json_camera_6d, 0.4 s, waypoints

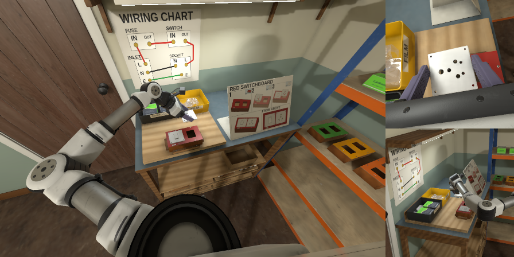R -23 -74 660, 63 32 71, 35 70 -62, 74. Base. Camera 601, 0 -67 -74
{"arm": {"position": [-0.023, -0.074, 0.660], "rotation": [0.699, -0.636, -0.326, 0.346, 0.700, -0.625], "gripper": 0.074}, "base": [0.000, 0.000, 0.000]}

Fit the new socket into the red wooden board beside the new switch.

{"arm": {"position": [-0.037, -0.040, 0.675], "rotation": [0.714, -0.604, -0.355, 0.287, 0.714, -0.639], "gripper": 0.066}, "base": [0.000, 0.000, 0.000]}
